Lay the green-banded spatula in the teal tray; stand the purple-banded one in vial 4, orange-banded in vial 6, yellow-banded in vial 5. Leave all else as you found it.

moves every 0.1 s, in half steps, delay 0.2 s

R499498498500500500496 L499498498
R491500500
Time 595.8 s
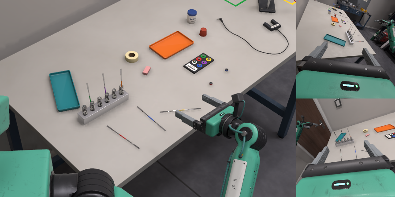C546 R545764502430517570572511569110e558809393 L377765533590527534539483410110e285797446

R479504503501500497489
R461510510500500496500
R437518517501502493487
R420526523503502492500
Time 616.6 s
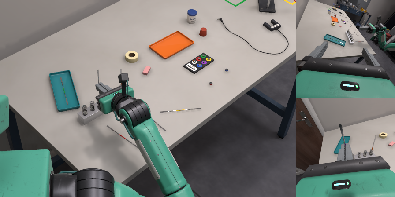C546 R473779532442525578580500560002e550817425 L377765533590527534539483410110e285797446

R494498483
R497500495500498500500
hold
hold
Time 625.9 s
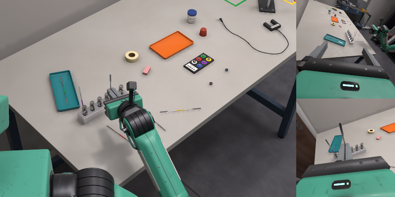C546 R484780530458525587590500543002e547821420 L377765533590527534539483410110e285797446

hold
hold
R499498498
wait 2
R495498507
R490498520
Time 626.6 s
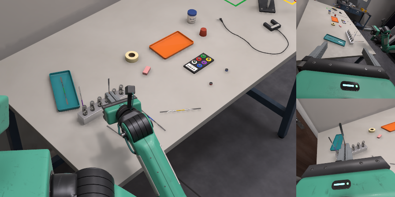C546 R483780528458525587590500544002e547821417 L377765533590527534539483410110e285797446

R483500533
R478500542
R475498545
R475498545
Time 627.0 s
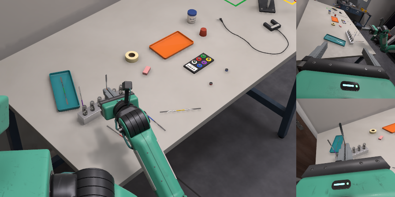C546 R480780535458525587590500544002e543823425 L377765533590527534539483410110e285797446

R477498544
R480498541502500499500
R484502528
R491508513
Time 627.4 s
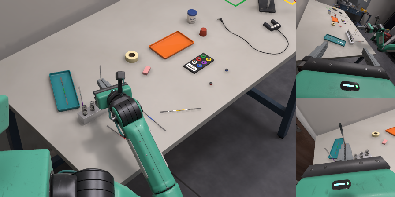C546 R475780544458525587590500544002e539824434 L377765533590527534539483410110e285797446

R495512504
R500514500
R501518497e504502489
R501522497
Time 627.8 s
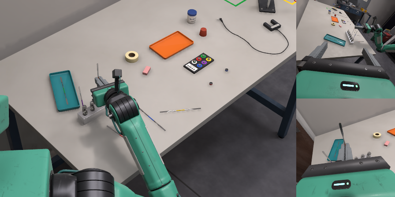C546 R473783548458525587590500544002e536825436 L376765533590527534539483410110e285797446

R502532499
R501542497
R501544497
R499542498
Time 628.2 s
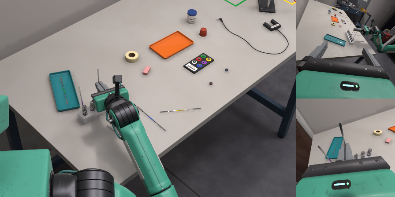C546 R474791548458525587590500544002e536827432 L376765533590527534539482410110e285797446

R499532498
R501520497
R501508497
hold
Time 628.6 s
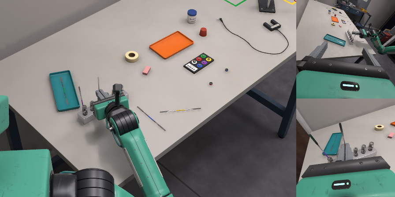C546 R474798548458525587590500543002e535829427 L376765533590527534539483410110e285797446

hold
R499498498500500500522
hold
hold
hold
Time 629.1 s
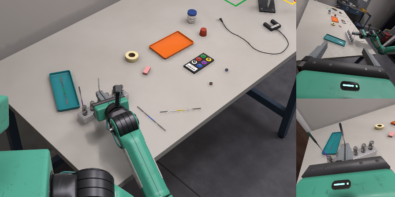C546 R473799548458525587590500543016e535829427 L377765533590527534539483410110e285797446

R501498497
R507494488
R514490473
R522488458
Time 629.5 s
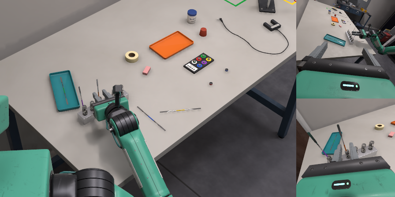C546 R474799548458525587590500543024e535829427 L377765533590527534539483410110e285797446

R528486453498498496500
R534494470494492487500
R539504492489484477500e588420511
R542510504484482472500e590404525
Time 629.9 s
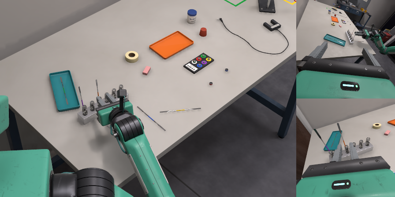C546 R479796539457527586589498545024e545823420 L376765533590527534539483410110e285797446

R543512506484482472503
R543510506484480472500
R543508506484480472500
R542508504486482471500
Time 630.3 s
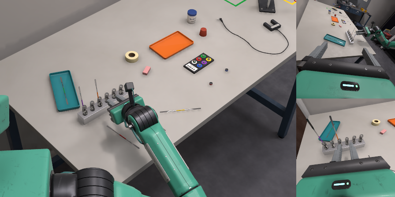C546 R487798540454543578582487556025e558807424 L377765533590527534539482410110e285797446

R543510506485482469500
R543510506483480470500
R543508506484480472500
R545508505486480471500
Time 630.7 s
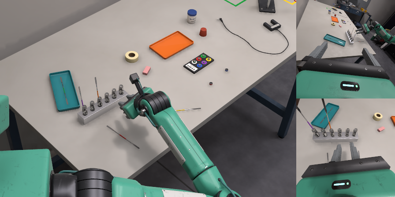C546 R496801542455562565569478569027e567792429 L377765533590527534539483410110e285797446

R545506505486482471500
R545506505483482470500
R543506506483482470503
R544506508486482471500
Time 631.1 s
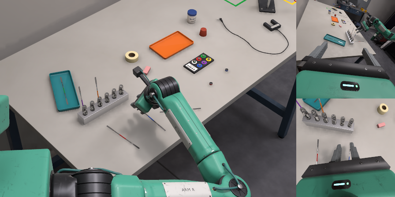C546 R506803543462578550552473581027e569784436 L377765533590527534539483410110e285797446

R546506507486480471500
R545506505485480469500
R545506505485482469500
R547504506486482471500
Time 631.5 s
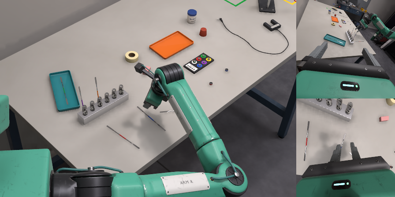C546 R516805545475590535533474591030e567781444 L377765533590527534539483410110e285797446

R547504506486482471500
R546504507485482469500
R546502507483482470500
R547502506484482472500
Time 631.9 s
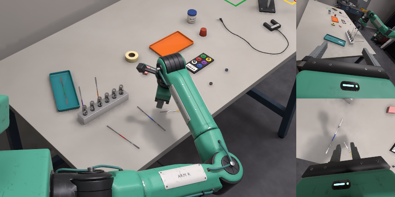C546 R528807547494598520512480597030e563778453 L377765533590527534539483410110e285797446

R547502506486480471503
R546500507486482471500
R538500506488486475500
R527500505491488482500
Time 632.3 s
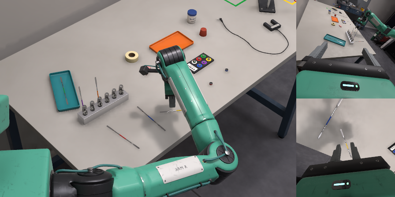C546 R539808549514599509494492600033e561776459 L377765533590527534539483410110e285797446

R516498501497492488500
R508498498
R501498497499500498500
R499498498
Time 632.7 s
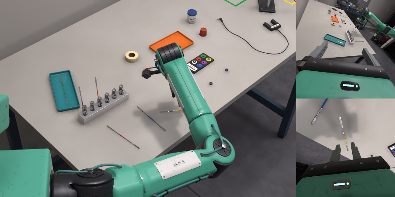C546 R544808550524597505486499599033e560775461 L377765533590527534539482410110e285797445

hold
R499500498500500500495
R501512497
R501524497502500499490
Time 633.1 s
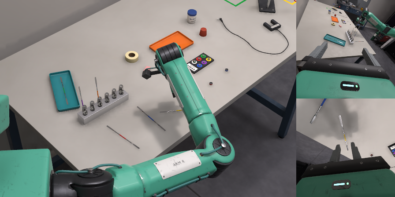C546 R545808550525597504486499599033e560775461 L377765533590527534539483410110e285797445

R504534498502498499500
R502538499
R501532497
R499522498
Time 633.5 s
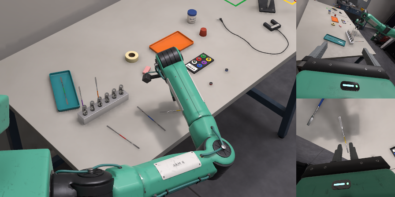C546 R545814550526597505486499599022e560776460 L377765533590527534539483410110e285797445

R499510498
hold
hold
R499496498500500500478
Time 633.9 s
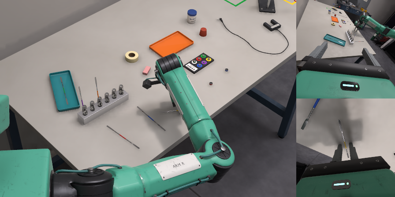C546 R545820550525597505485499599022e560778460 L377765533590527534539483410110e285797445

hold
hold
hold
hold
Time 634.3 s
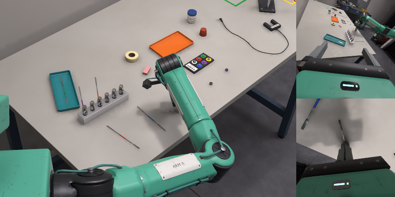C546 R545819550525597505485499599002e560778460 L377765533590527534539483410110e285797445

hold
R499484498
R499468498
R496454497501502502500e496498506
R492448497503504505500e497494508
R480460496505508515500e501496502
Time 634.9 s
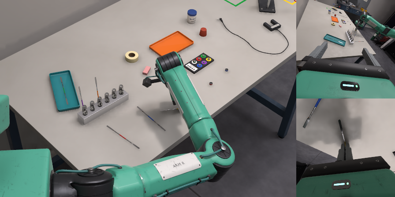C546 R545816550525597505485499599002e560777460 L377765533590527534539483410110e285797445

R468472493509512527500
R461480492511514532500
R459480493511516532500
R460480495511518532500
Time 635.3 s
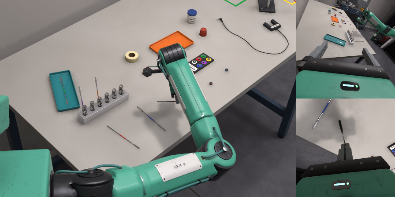C546 R540807550511599509493492599002e561776458 L377765533590527534539483410110e285797446

R460480495511516532500
R460480495511516532500
R460478495511516532500
R460478495512516534500
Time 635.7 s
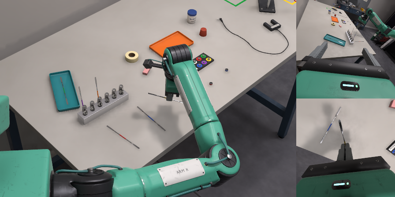C546 R532804549491598516507484599002e563777455 L377765533590527534539483410110e285797446

R462478494514516533500
R462478494513516531500
R461476497511516532500e502520477
R461476497511516532500
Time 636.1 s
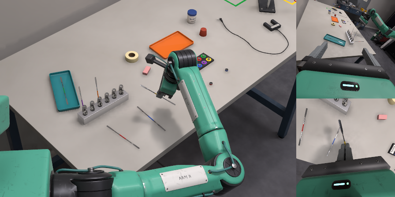C546 R523799548468590530526478594002e566780447 L377765533590527534539483410110e285797446

R462476494511516532500
R464476495511516532500
R464476495511516532500
R462474496513516531500
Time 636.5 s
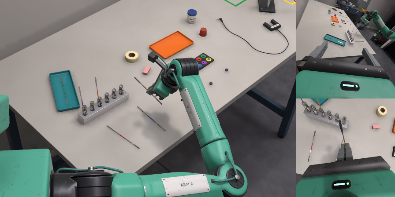C546 R514794548451577542543479588002e568783440 L377765533590527534539482410110e285797446

R462474496513516531500
R464474495512516534500
R464474495512516534500e485544478
R465474497511516532500
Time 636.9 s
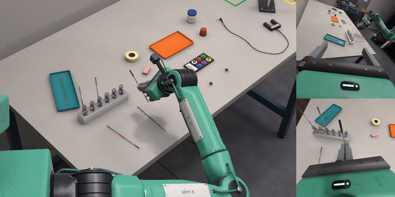C546 R506788547441559555558484580002e568789433 L377765533590527534539483410110e285797446

R467474496513516531500
R469474495512516530500
R471476494510514526500
R479482497507510519500
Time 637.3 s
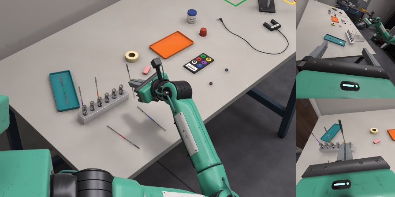C546 R500784547436540566569492572002e565796429 L377765533590527534539483410110e285797446

R488490497504506513500
hold
R498496496
hold
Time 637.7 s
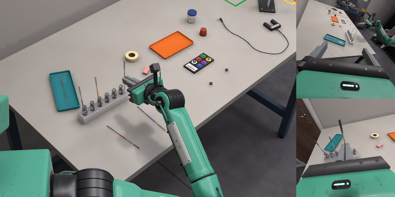C546 R495780546437525573576500566002e561803427 L377765533590527534539483410110e285797446

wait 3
R499498498
R497498499
hold
hold
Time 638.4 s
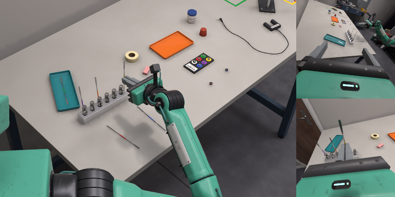C546 R495780546437525573576500566002e561803427 L377765533590527534539483410110e285797446

hold
R490500507
R481502520
R471504532
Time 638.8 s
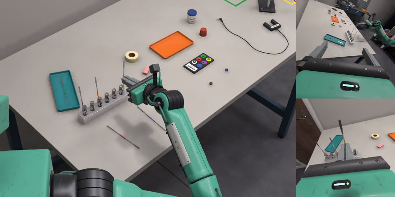C546 R495780547437525573576500566002e561803427 L377765533590527534539483410110e285797446

R465504537502500499500
R467506534
R473508527
R485510514
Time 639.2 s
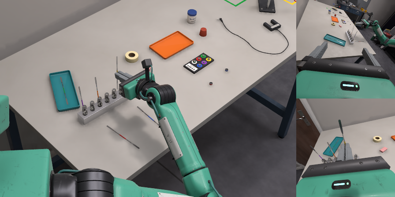C546 R487782555436525573575500566002e556806437 L377765533590527534539482410110e285797446

R495514503
R499516498
R499520498
R499530498
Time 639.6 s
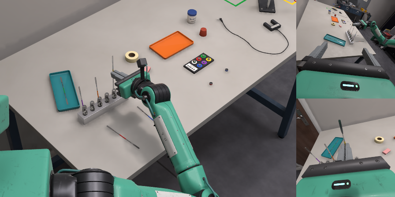C546 R485785558437525573575500566002e554808438 L377765533590527534539483410110e285797446

R501542497
R501548497
R499546498
R499536498
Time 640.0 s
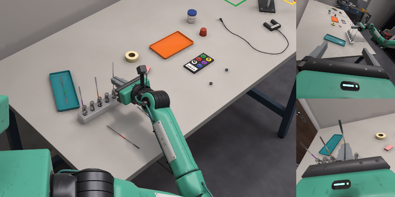C546 R486794558437525573576500566002e552811435 L377765533590527534539483410110e285797446

R499524498
R499510498
hold
hold
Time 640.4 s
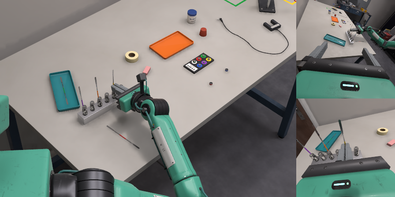C546 R486800558437525573576500566002e551813434 L377765533590527534539483410110e285797446

R501496497500500500522
hold
R499498498
hold
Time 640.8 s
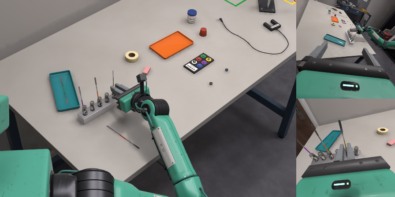C546 R486800558437525573576500565020e551813434 L377765533590527534539483410110e285797446

R501498497
R506494490
R515490480
R527486465
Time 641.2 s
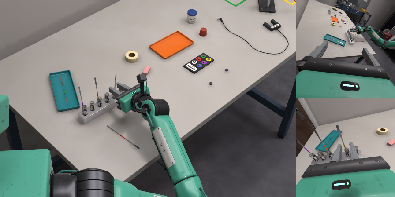C546 R486800558437525573576500565024e551813434 L377765533590527534539482410110e285797446

R538478455500500500512e526484458
R545466447
R546458444500500500511
R544454445
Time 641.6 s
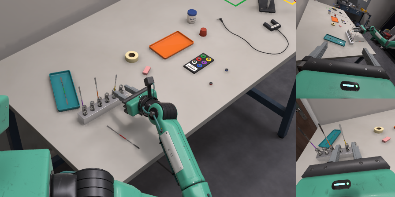C546 R494795548437525573576500565036e558808423 L377765533590527534539483410110e285797446

R539456452502500499504
R528466466
R516478479
hold
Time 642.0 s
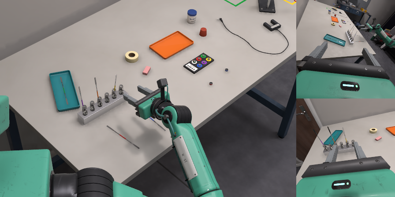C546 R502786538437525573576499565050e564802413 L377765533590527534539483410110e285797446

hold
R499498498
hold
hold
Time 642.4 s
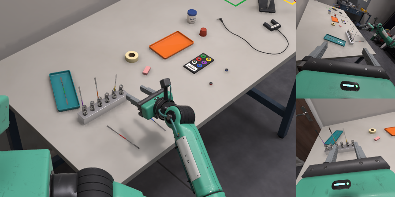C546 R503785537437525573576499565050e564802412 L377765533590527534539482410110e285797446

hold
hold
hold
hold
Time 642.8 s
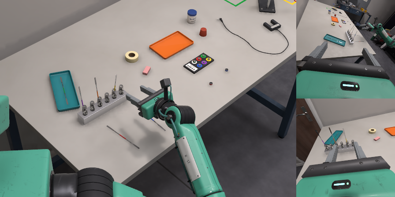C546 R503785537437525573576499565050e564802412 L377765533590527534539483410110e285797446

hold
hold
hold
hold
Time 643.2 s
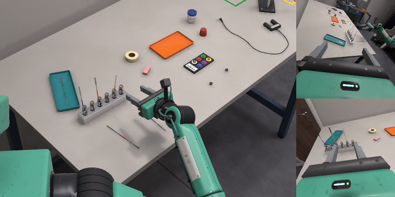C546 R503785537437525573576499565050e564802412 L377765533590527534539483410110e285797446

done
